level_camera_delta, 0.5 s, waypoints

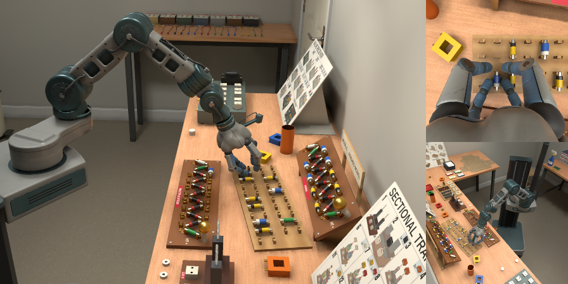R 121 749 1372, 45 89 5, -54 32 -77, 34, tips 0 -27 158, 27 0 158, 0 27 157, -27 0 157. Base. Camera 794, 1 44 90, 100 -1 0

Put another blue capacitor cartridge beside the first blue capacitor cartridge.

R500514500500500500501i499500500m500501500r500500500 B500500500
